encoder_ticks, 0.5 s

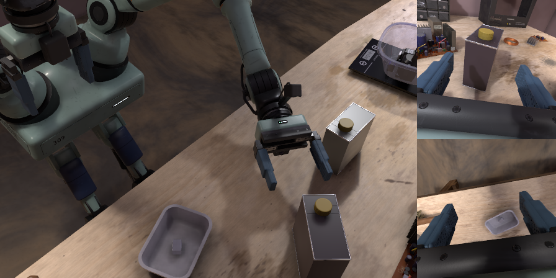R joints -86 13 -79 70 -8 101 5, 311 -188 268, 0 0 -100, 0 100 0, 94. L joints 10 40 21 83 121 26 15, 633 57 100, 83 -55 -10, -56 -83 0, 94. Torso joints 274. Camera 836 -399 724, -46 49 -74, 72 69 1
1066,2198,1151,2849,1955,3194,2105,94,2163,2504,2288,2992,3427,2349,2223,94,274

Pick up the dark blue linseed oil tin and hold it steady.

1072,2200,1153,2848,1958,3194,2102,94,2146,2565,2291,2910,3390,2328,2248,94,274
